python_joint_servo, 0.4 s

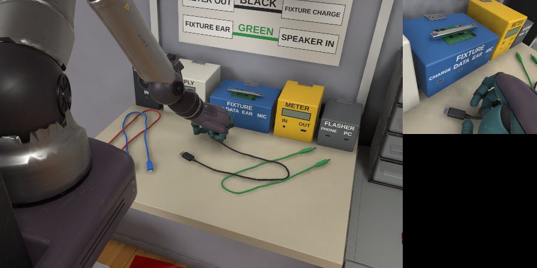R joints -19 67 -27 104 33 -17 55, 584 -96 8, 34 14 -93, 38 -93 0, 12, tips 17 28 106, 17 66 108, 6 43 74, -10 40 66, -22 39 59. Torso joints 814. Base. Camera -256 -306 579, 80 23 -55, 28 -96 1
arm.servo_j([-0.332, 1.167, -0.467, 1.810, 0.580, -0.297, 0.956])
arm.gripper.move(0.012)
arm.move_thumb(0.017, 0.028, 0.106)
arm.move_index(0.017, 0.066, 0.108)
arm.move_middle(0.006, 0.043, 0.074)
arm.move_ring(-0.010, 0.040, 0.066)
arm.move_little(-0.022, 0.039, 0.059)
torso.move(0.814)
base.move(0.000, 0.000, 0.000)

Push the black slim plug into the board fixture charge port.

arm.servo_j([-0.176, 1.159, -0.340, 1.812, 0.348, -0.427, 0.935])
arm.gripper.move(0.011)
arm.move_index(0.017, 0.066, 0.107)
arm.move_middle(0.006, 0.044, 0.074)
